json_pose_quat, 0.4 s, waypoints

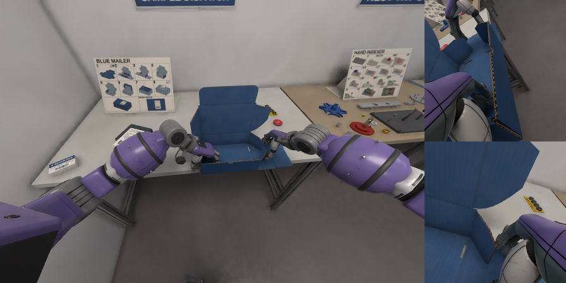R 567 -128 907, -1 27 -96, 100 9 2, 71, tips 14 3 124, 21 89 126, 4 89 126, -12 90 122. L 446 117 881, -4 7 -100, -54 83 8, 81, tips 15 1 124, 21 -94 125, 4 -96 124, -13 -95 122. Base. Head 12 47. Camera 129 17 1382, 67 14 -73, 21 -98 0
{"right": {"position": [0.567, -0.128, 0.907], "rotation": [0.092, -0.666, -0.733, -0.098], "gripper": 0.071, "thumb": [0.014, 0.003, 0.124], "index": [0.021, 0.089, 0.126], "middle": [0.004, 0.089, 0.126], "ring": [-0.012, 0.090, 0.122]}, "left": {"position": [0.446, 0.117, 0.881], "rotation": [0.010, 0.284, -0.958, -0.041], "gripper": 0.081, "thumb": [0.015, 0.001, 0.124], "index": [0.021, -0.094, 0.125], "middle": [0.004, -0.096, 0.124], "ring": [-0.013, -0.095, 0.122]}, "base": [0.000, 0.000, 0.000], "head": [0.211, 0.822]}

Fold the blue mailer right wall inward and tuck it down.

{"right": {"position": [0.555, -0.069, 0.907], "rotation": [0.136, -0.590, -0.789, -0.101], "gripper": 0.070, "thumb": [0.015, 0.004, 0.125], "middle": [0.004, 0.090, 0.125]}, "left": {"position": [0.443, 0.120, 0.866], "rotation": [0.024, 0.286, -0.956, -0.066], "gripper": 0.085, "index": [0.021, -0.086, 0.126], "middle": [0.003, -0.111, 0.125]}, "head": [0.202, 0.819]}
